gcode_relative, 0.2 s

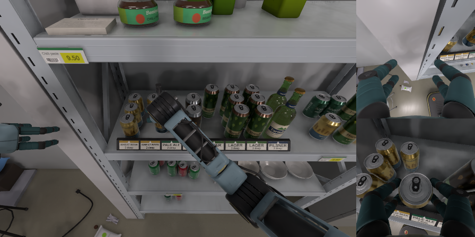R 579 69 134, 68 14 -72, 20 -98 0, 53, tips 19 -34 130, 19 35 131, -19 35 131, -19 -36 131. L 419 400 205, 70 -10 -71, -14 -99 1, 72, tips 19 44 131, 19 -44 131, -19 -44 131, -19 45 131. Base. Head 0 45. Camera 136 3 556, 70 0 -71, 0 -100 0

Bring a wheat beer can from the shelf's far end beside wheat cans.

T1 G91 G1 X26.1 Y20.6 Z-15.9 A0.0 B0.0 C0.0 S38.1
T2 G91 G1 X0.0 Y0.0 Z0.0 A0.0 B0.0 C0.0 S71.8
